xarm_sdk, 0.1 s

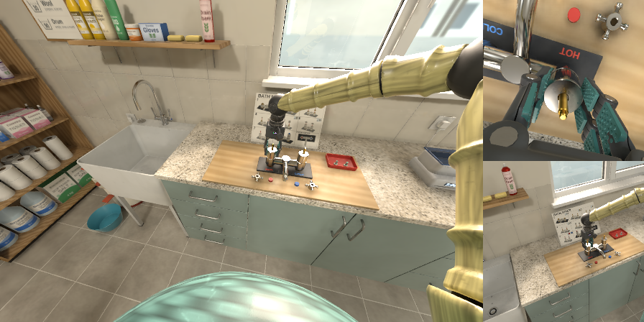R 784 -37 119, 0 0 -100, 5 100 0, 43. Base. Camera 131 13 613, 74 12 -66, 16 -99 0
arm.set_servo_cartesian([784.0, -37.0, 119.3, -179.7, -0.1, 176.9])
arm.set_gripper_position(327)
base.move(0.0, 0.0, 0.0)

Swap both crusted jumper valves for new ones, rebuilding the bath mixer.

arm.set_servo_cartesian([782.9, -36.5, 105.1, -179.8, -0.4, 176.9])
arm.set_gripper_position(254)
